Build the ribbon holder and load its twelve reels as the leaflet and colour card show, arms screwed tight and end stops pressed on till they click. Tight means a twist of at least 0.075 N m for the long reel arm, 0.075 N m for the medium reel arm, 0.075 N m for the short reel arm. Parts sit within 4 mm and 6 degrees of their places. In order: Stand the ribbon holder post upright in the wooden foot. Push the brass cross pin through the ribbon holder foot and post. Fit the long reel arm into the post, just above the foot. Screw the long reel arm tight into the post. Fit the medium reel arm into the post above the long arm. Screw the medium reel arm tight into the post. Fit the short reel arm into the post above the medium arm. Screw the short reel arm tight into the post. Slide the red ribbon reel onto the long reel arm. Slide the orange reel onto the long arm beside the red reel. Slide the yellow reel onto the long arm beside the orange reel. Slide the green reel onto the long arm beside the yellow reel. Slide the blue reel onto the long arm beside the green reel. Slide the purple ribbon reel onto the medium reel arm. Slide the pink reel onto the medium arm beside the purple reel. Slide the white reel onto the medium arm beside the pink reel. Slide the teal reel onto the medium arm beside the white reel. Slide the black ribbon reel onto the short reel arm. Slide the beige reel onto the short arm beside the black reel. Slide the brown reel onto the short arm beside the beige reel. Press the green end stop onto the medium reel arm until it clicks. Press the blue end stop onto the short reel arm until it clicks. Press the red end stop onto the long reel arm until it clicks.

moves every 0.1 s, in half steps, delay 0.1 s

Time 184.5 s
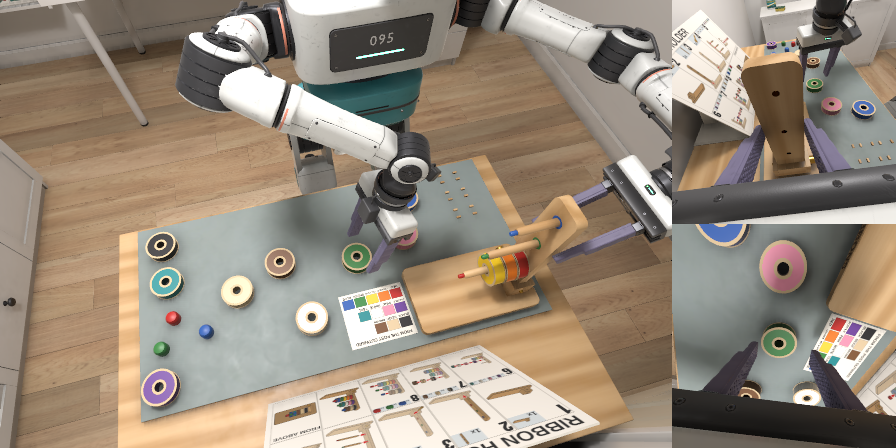C561 R513684335473595486542499409079e463591358 L591653325421557479474500597060e638629413

R493500503498500510500
hold
hold
hold
hold
R500516500
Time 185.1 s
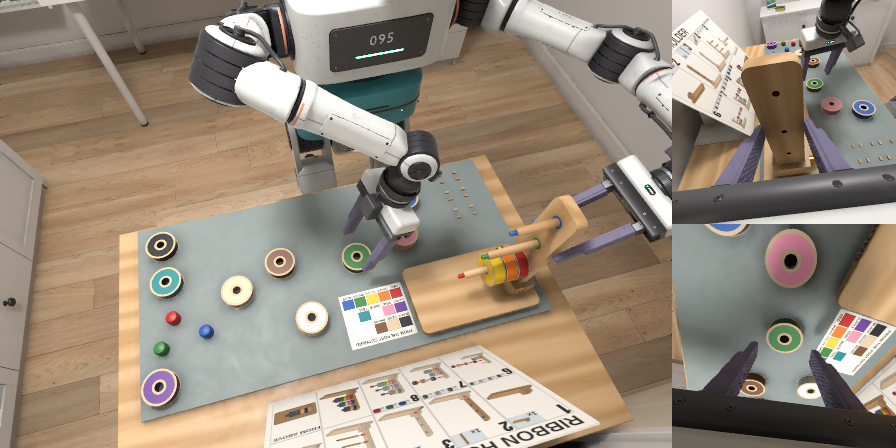C561 R512684335469594485542499409079e466590358 L591653325421557479474500597060e638629413

R500532500502498499500
R499544503
R501546502
R500538500
R500526500
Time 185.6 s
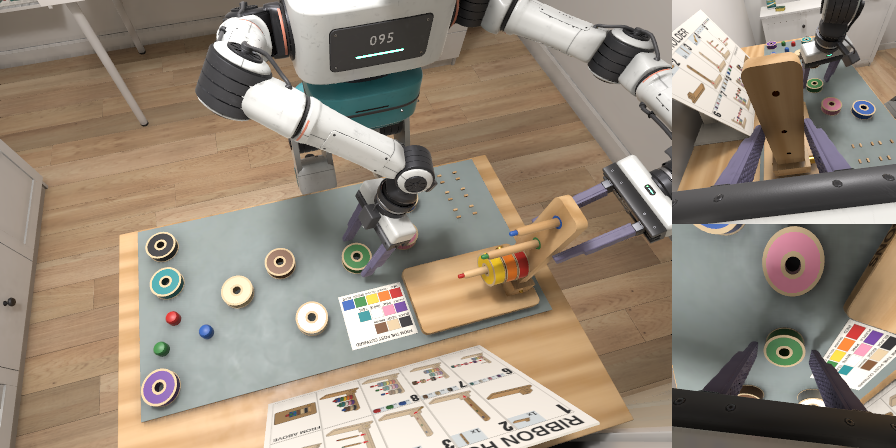C561 R512695336469594486542500409079e467596356 L591653325421557479474500597060e638629413

R500514500
R500506500500500500460
R500504500500500500460
R498502501500500500460
hold
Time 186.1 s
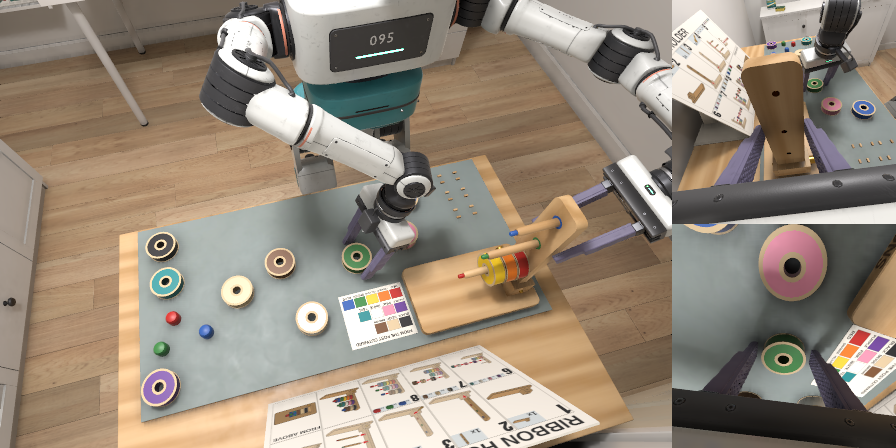C561 R512697336469594486543500409062e468597355 L591653325421557479474500597060e638629413

R500500500500500500460
R500500500500500500490
R500500500500500500490
R500500500500500500490
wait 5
R502478499
R504456498502500495500
R516448491507502482500
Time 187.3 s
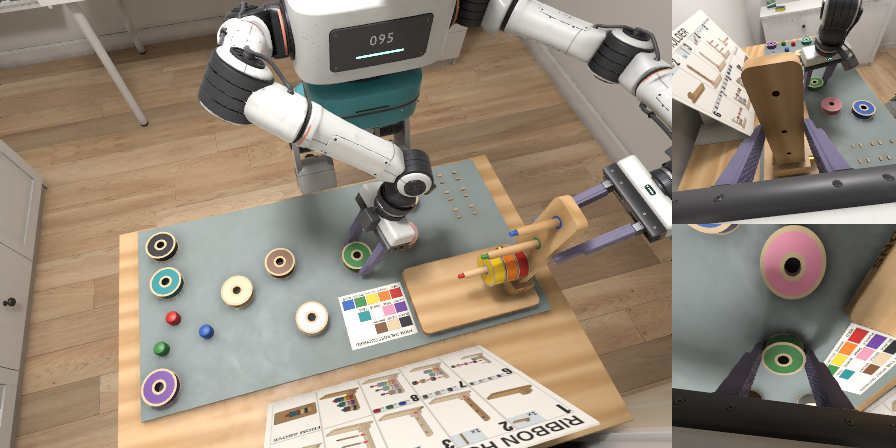C561 R512692335471595486543500409062e466595356 L591653325421557479474500597060e638629413

R529456481514504466500
R540472476517504454500
R544484475519506448500e423530492
R548490475520506446500e429542491
R550488474520504446500e433552492
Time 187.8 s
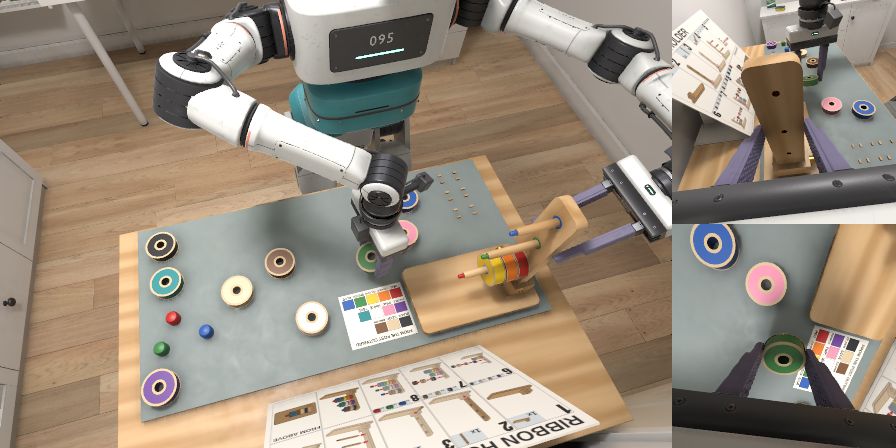C561 R524685329517598504537497407062e447600354 L591653325421557479474500597060e638629413

R547486473520504446500
R545484472520506446500
R545482472520506446500
R545480472520506446500
R545478472520506446500
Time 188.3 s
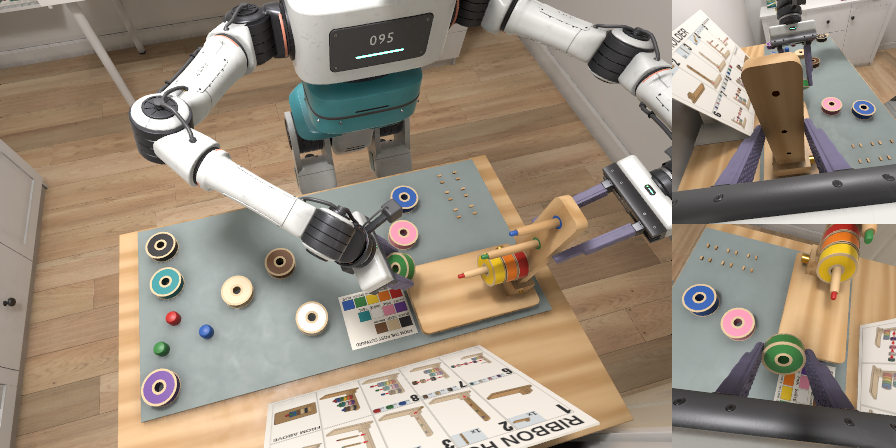C561 R535680322559579518532498405062e435619353 L591653325421557479474500597060e638629413

R542478471519506444500
R540478472518506446500
R538478473518506451500
R537482480515504459500
R537486489511504469500
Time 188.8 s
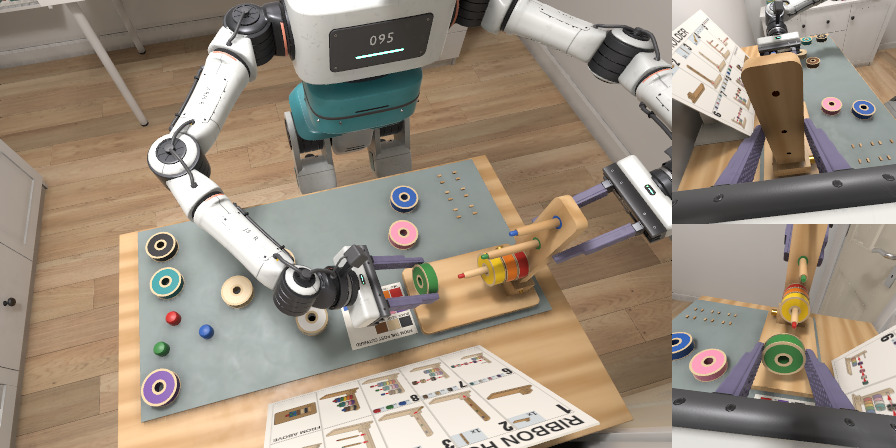C561 R546674315588540525527500404062e436639353 L591653325421557479474500597060e638629413

R539490499506502482500
R535496507e518502497
R522498506
hold
hold
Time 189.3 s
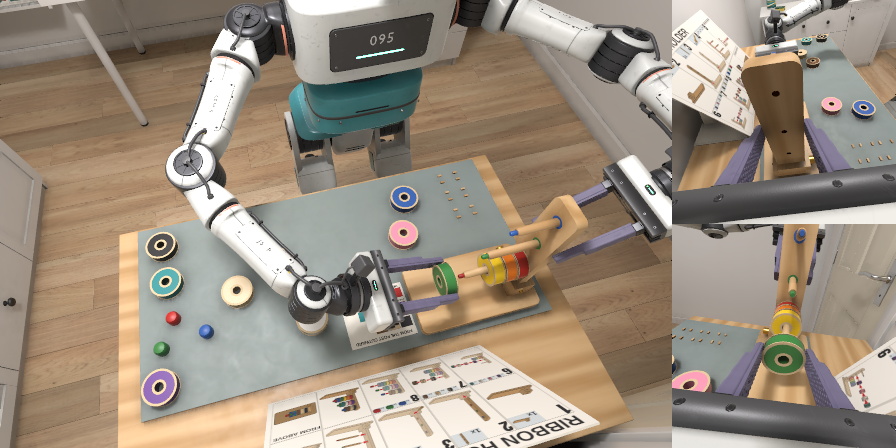C561 R553673315591532525526500404062e440642352 L591653325421557479474500597060e638629413

hold
R512500503
R525500507500502500500
R527500508
R525500507
R525500507
